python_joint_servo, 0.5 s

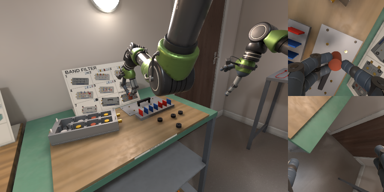R joints 5 -24 139 16 -108 25, 395 -221 185, 67 -7 -74, 63 -48 62, 126, tips 0 -75 146, 12 74 147, -12 74 147. L joints -5 20 83 -22 -69 -144, 649 214 123, 1 0 -100, 87 49 0, 15, tips 0 17 145, 12 -15 146, -12 -15 147. Torso joints 783. Base. Camera -70 411 404, 86 -34 -38, -39 -92 -6
right.servo_j([0.092, -0.426, 2.420, 0.282, -1.886, 0.435])
right.gripper.move(0.126)
right.move_thumb(0.000, -0.075, 0.146)
right.move_index(0.012, 0.074, 0.147)
right.move_middle(-0.012, 0.074, 0.147)
left.servo_j([-0.080, 0.350, 1.450, -0.392, -1.212, -2.519])
left.gripper.move(0.015)
left.move_thumb(0.000, 0.017, 0.145)
left.move_index(0.012, -0.015, 0.146)
left.move_middle(-0.012, -0.015, 0.147)
torso.move(0.783)
base.move(0.000, 0.000, 0.000)

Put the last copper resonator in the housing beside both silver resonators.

left.servo_j([0.184, 0.330, 1.479, -0.323, -1.182, -2.644])
left.gripper.move(0.001)
left.move_thumb(0.000, 0.009, 0.141)
left.move_index(0.012, -0.007, 0.143)
left.move_middle(-0.012, -0.006, 0.144)
